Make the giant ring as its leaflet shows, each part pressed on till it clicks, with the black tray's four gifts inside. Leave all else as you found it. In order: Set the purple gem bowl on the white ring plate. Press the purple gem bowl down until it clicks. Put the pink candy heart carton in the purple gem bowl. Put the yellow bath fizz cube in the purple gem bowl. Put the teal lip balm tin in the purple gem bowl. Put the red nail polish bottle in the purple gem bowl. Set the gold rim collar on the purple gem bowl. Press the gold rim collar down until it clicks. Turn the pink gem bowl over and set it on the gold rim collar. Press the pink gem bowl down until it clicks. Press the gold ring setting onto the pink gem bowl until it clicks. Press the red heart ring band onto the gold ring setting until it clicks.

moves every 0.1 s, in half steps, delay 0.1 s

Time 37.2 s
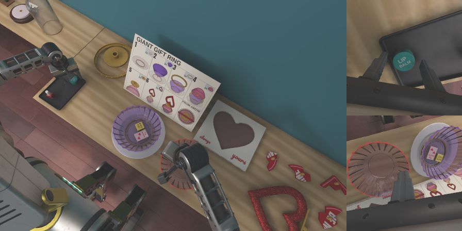C569 R514677278479597514419474553000e552644206 L392728384500600500411500455064e343659332

hold
L500500500
hold
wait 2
L500470500500500500497
L500436500500500500496
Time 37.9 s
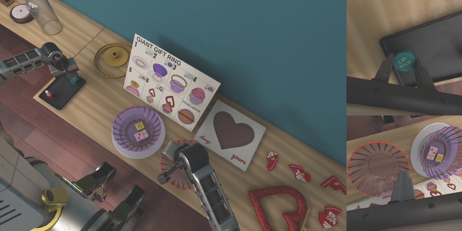C569 R515677278479597514419474553000e552644206 L392727384500600500411500455040e343658332

L502410499500500500508
L508404493
L529414477500502500500
L550434458500506500500
L567462444500508500500
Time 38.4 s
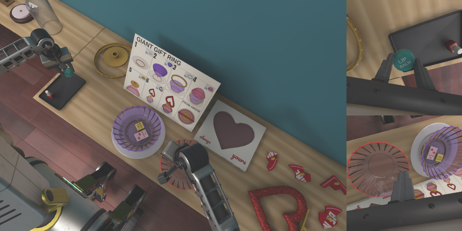C569 R514677278479597514419474553000e552644206 L396704380500600500410500456040e343654332

L578486438500508500500
L580498435498510501500e531494519
L582500434497510499500e535490522
L582500434499510498500e544498526
L580502435500508500500e549500526
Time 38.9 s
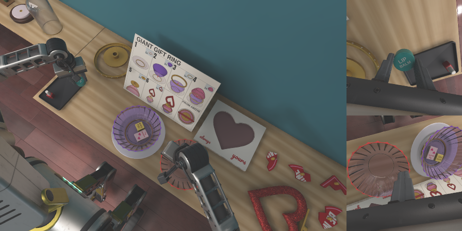C569 R514677278479597514419474553000e552644206 L417701363500600500407500464040e352653338

L580502435500508500500
L582500434499510498500
L582500434499510498500
L580500435500508500500
L580500435500508500500
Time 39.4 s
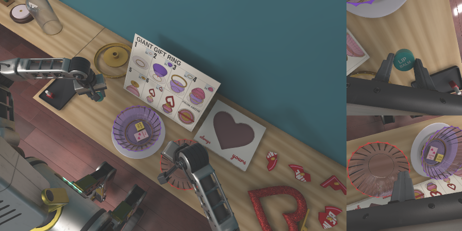C569 R514677278479597514419474553000e552644206 L440701345500600500404500472040e370653345

L580500435500510500500e587490513
L580500435499510498500
L580498435499508498500
L580500435499508498500
L582500434500510500500
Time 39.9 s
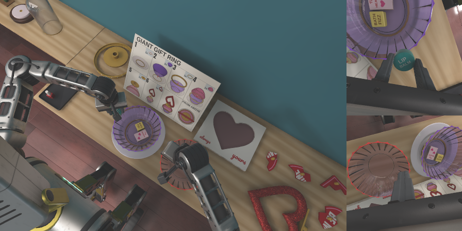C569 R514677278479597514419474553000e552644206 L462701326500600500402500480040e395651346

L580506435500510500500
L576518439500510500500
L557548454
L535574472499502498500
L516578489
